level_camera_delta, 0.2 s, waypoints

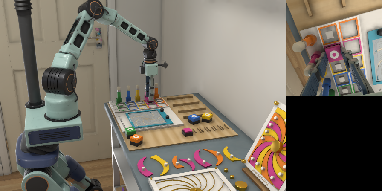R 32 685 1725, 0 100 0, 28 0 -96, 40. Base. Camera 747, 0 37 93, 100 0 0

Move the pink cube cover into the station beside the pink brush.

R500506499500501501497
